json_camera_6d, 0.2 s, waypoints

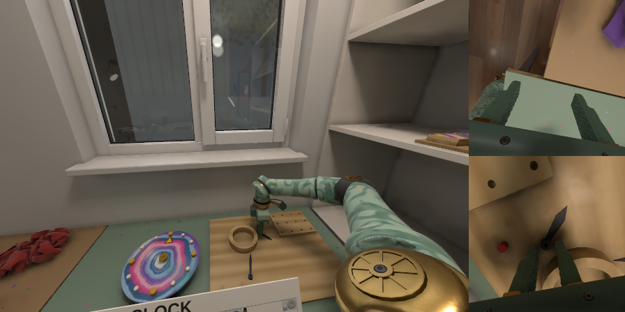R 112 318 686, -1 94 35, 2 35 -94, 25. L -566 369 136, 0 94 34, -17 -34 93, 70. Base. Camera 575, 0 -94 -35
{"right": {"position": [0.112, 0.318, 0.686], "rotation": [1.000, -0.002, 0.021, 0.020, 0.348, -0.937], "gripper": 0.025}, "left": {"position": [-0.566, 0.369, 0.136], "rotation": [-0.986, 0.057, -0.158, -0.168, -0.338, 0.926], "gripper": 0.070}, "base": [0.000, 0.000, 0.000]}

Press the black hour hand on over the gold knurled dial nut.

{"right": {"position": [0.114, 0.328, 0.690], "rotation": [1.000, -0.002, 0.022, 0.021, 0.349, -0.937], "gripper": 0.025}, "left": {"position": [-0.567, 0.369, 0.136], "rotation": [-0.986, 0.070, -0.153, -0.168, -0.342, 0.924], "gripper": 0.070}, "base": [0.000, 0.000, 0.000]}
